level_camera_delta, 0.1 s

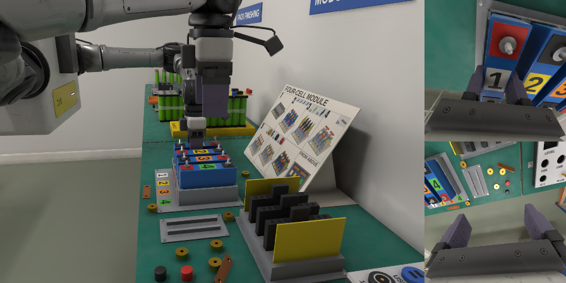R -2 100 508, 0 100 0, 15 0 -99, 94. L -48 319 901, 0 100 0, 20 0 -98, 39. Base. Camera 1164, 1 32 95, 100 -2 0

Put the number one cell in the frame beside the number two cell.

R501500500 L501504500500500500510 B500500500
